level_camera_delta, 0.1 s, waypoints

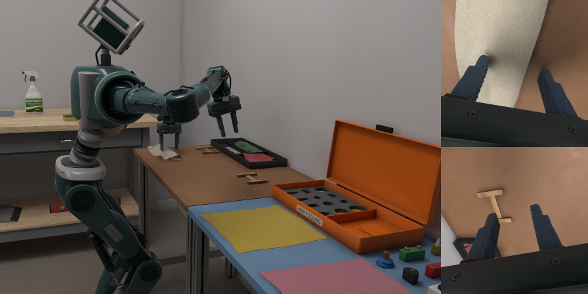R 42 304 1570, 24 97 10, -89 26 -36, 41. L -234 492 2085, 1 100 1, 90 -1 43, 63. Base. Camera 526, 1 23 97, 100 -3 0

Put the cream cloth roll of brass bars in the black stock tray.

R500500500501500500500 L500511501500500500500 B501500500
